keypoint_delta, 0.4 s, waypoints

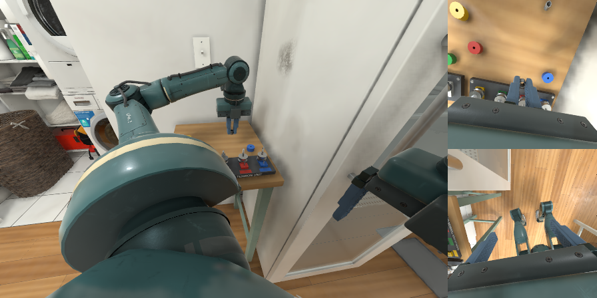R 205 211 72, 0 100 0, 43 0 -90, 110. L 30 274 496, -2 99 13, 99 0 14, 12. Base. Head 65 36. Camera 378, 0 59 81, 100 0 0

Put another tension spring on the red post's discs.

R500500500 L535497424495500497504500498 B500500500 E500500
